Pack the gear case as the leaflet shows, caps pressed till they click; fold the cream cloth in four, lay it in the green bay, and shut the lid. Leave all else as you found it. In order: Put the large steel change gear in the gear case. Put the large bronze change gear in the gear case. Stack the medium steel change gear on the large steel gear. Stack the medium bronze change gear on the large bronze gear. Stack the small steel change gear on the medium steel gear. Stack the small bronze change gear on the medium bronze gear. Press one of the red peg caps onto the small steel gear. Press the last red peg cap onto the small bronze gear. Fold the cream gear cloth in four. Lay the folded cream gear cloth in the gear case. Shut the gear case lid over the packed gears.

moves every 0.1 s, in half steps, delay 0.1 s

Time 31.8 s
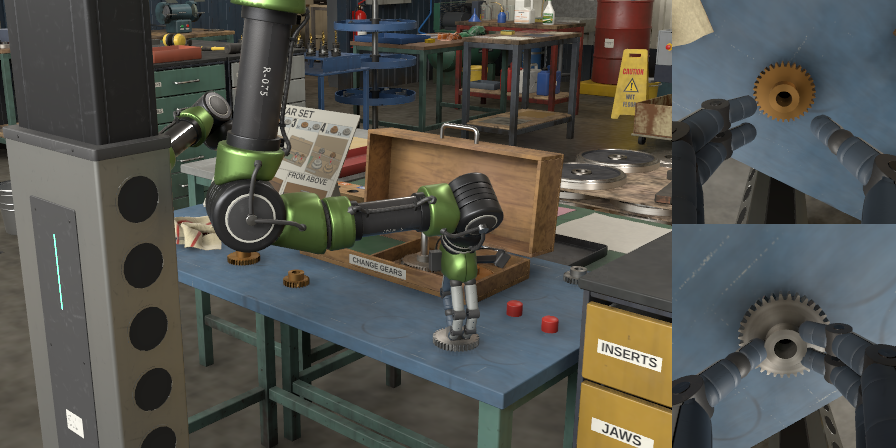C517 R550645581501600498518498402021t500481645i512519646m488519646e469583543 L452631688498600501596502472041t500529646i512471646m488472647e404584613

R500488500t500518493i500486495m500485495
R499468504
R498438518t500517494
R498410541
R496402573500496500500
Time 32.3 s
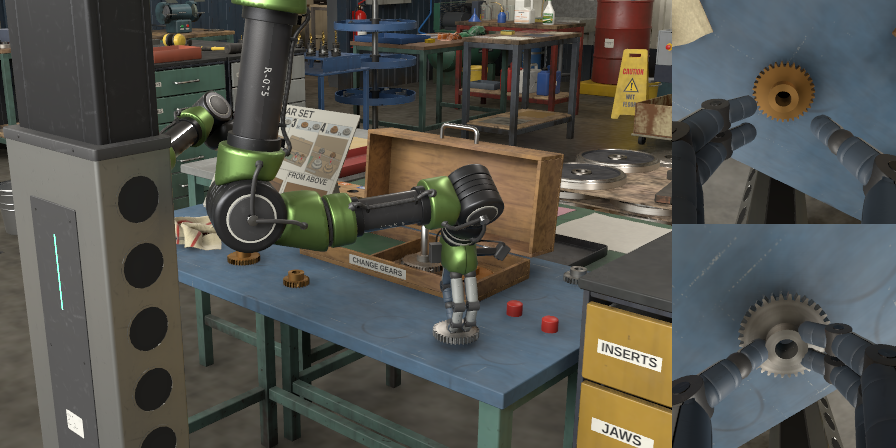C517 R550638583501600498518498402021t500481644i512519646m488519646e470583542 L452631688498600501596502472041t500529646i512471646m488472647e404584613

R494414609500494500500
R494436637501490501500
R492454655501490501500
R491466665501488501500
R489472670501488501500
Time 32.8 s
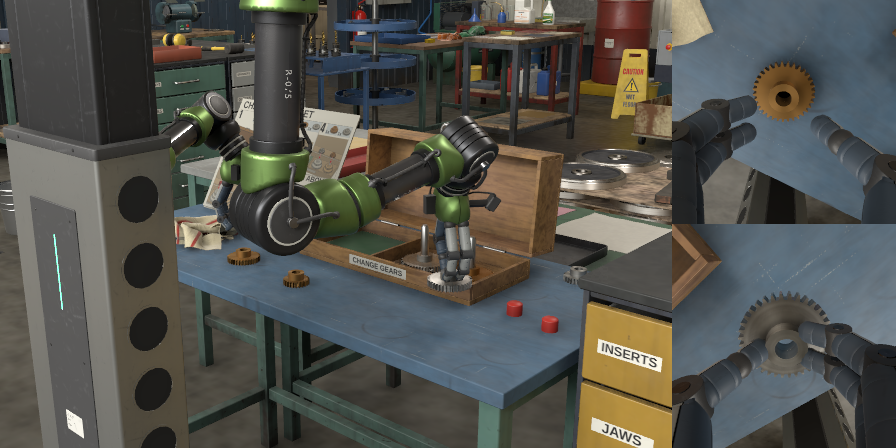C517 R549626608501600497524497403021t500481644i512519646m488519646e483585544 L452631688498600501596502472041t500529646i512471646m488472647e404584613

R489474670503488500500
R489472670503488500500
R489472670503488500500
R489472670501488499500
R491472668501488499500
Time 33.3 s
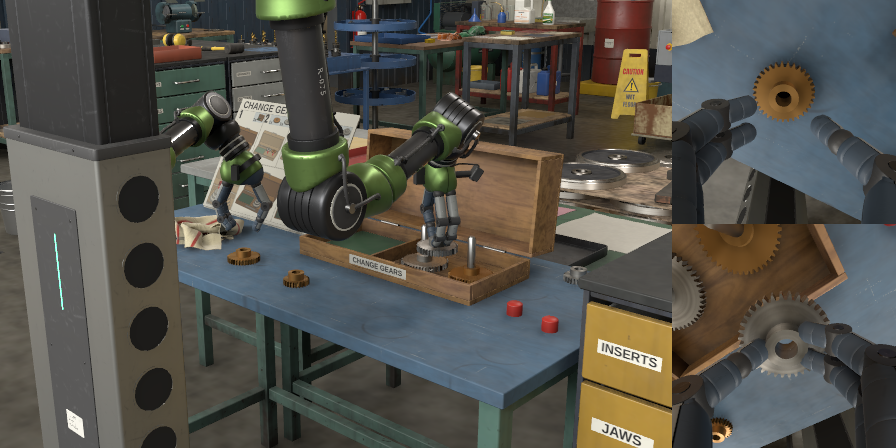C517 R547621644501600497532497405021t500481644i512519646m488519646e498584560 L452631688498600501596502472041t500529646i512471646m488472647e404584613

R491472663501488499500
R492474644501490501500
R494478614501492501500
R495484578501494501500
hold
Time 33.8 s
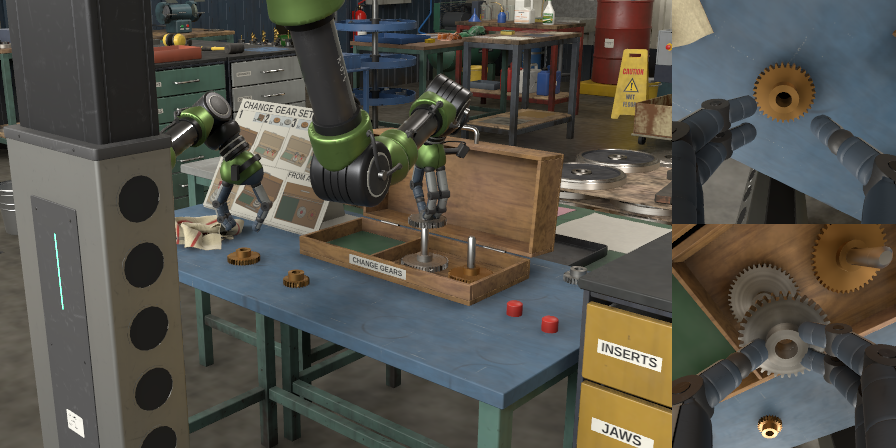C517 R546618667500600497538497407021t500481644i512519646m488519646e508577580 L452631689498600501596502472041t500529646i512471646m488472647e404584613

hold
hold
hold
R500496500501500499500
hold
hold
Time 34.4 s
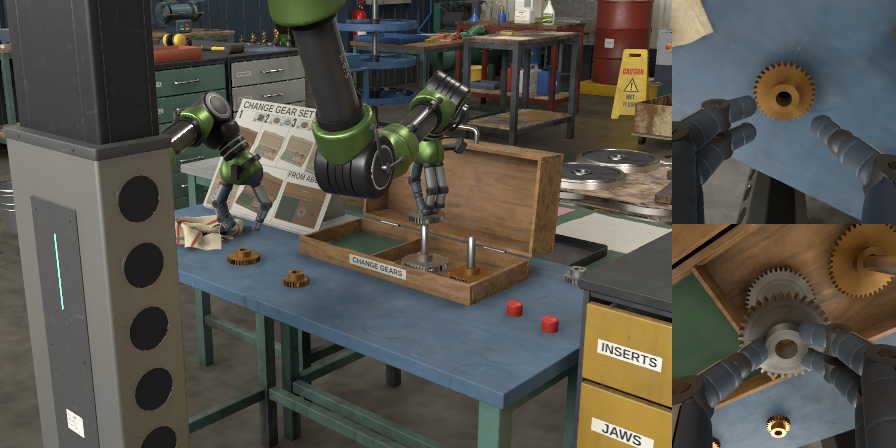C517 R546618670501600498538498408021t500481644i512519646m488519646e508576582 L452631688498600501596502472041t500529646i512471646m488472647e404584613

R497506500
R496518501
R496526501
R497530500
R499540499
